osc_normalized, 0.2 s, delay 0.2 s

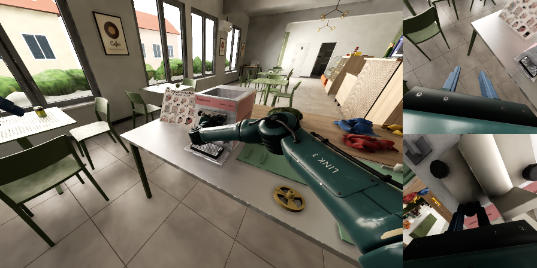R 725 -248 245, 70 -72 -1, 67 65 34, 26. L 511 380 413, 64 0 -77, 0 -100 0, 43. Base. Camera 118 -19 526, 85 -18 -50, -20 -98 0

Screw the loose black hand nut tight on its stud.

[0.000, 0.000, 0.000, 0.502, -0.508, 0.003, 1.00, 0.000, 0.000, 0.000, 0.000, 0.000, 0.000, 0.22, 0.000, 0.000, 0.000]
